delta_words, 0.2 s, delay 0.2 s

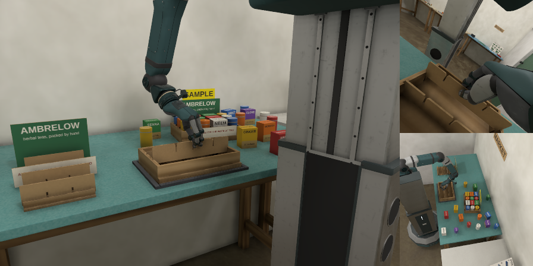R -13 242 826, 27 96 -7, 54 -21 -82, 0, tips 17 43 122, 22 57 125, 5 55 124. Base. Camera 322, 0 25 97, 100 0 0

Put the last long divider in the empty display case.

R left 1 down 28 near 1 tipaway 0t500506498i500497499m500497499
